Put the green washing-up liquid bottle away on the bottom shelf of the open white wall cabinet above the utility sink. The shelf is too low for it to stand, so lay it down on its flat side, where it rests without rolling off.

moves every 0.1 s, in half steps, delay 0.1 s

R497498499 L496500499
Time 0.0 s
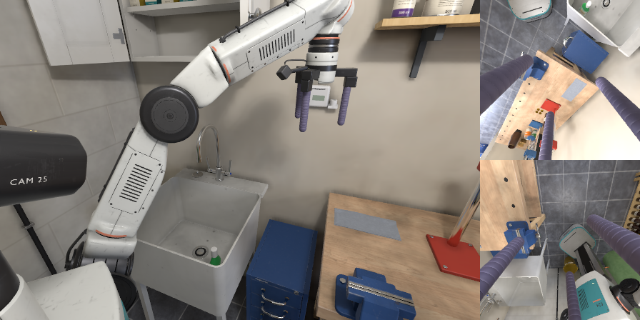C527 R593575279500600500538500408116e522532214 L547545391500600500461500592116e465528362

L497512497500510500500
L496532495500526500500
L495548493500540500500
L495558493500548500500
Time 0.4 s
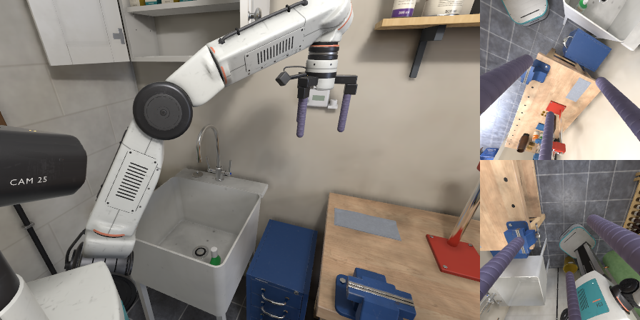C527 R593575279500600500538500408116e522532214 L547550390499600500474500597116e462526362

R496498501 L496562495500552500500
L496566495499560498500
L494572496500568500500
L493576498500572500497
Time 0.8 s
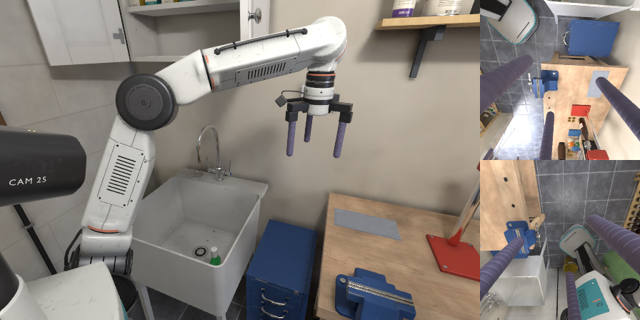C527 R593575279500600500538500408116e522532214 L546564389499600500517500598116e454524366

L494580502498576501500e484520563
L493578505499578503497e491528569
L492576507499580503500e494534568
L491574510499580503497e496538565
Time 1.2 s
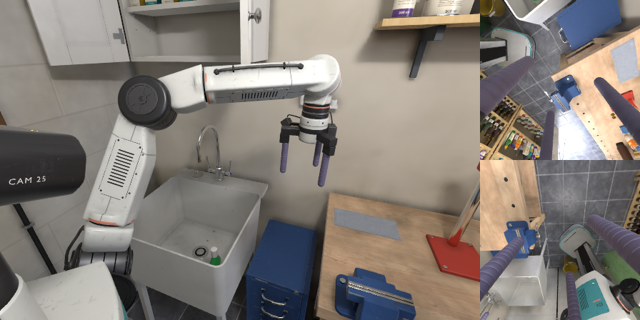C527 R593575279500600500538500408116e522532214 L545582389498600501569501572111e449527378

L489572512499578503500e500542566
L484574516499578503496
L476578521499578503500
L465582527497574503497
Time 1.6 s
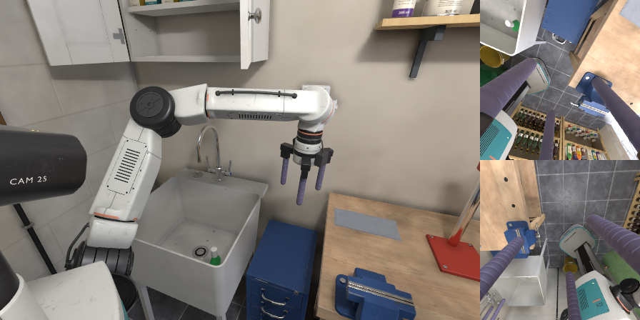C527 R593575279500600500538500408116e522532214 L543600393496600502598504519104e447536393

L450582533496566501500
L438582535498554501497e452568574
L432576535498542501500
L428572536498532501500
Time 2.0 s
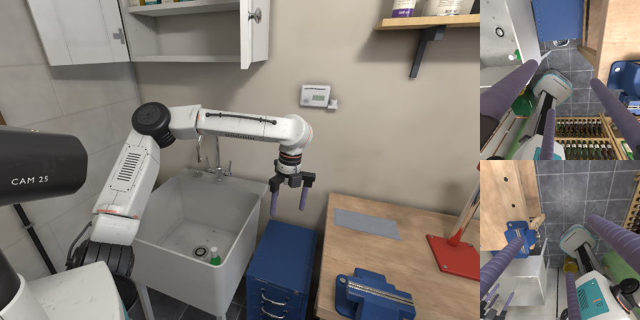C527 R593575280500600500538500408116e522532214 L530620402496600502595505468098e435553413

L424566538498524501500
L420562537500516500497
L417560536499508498500
L419554535499504498500
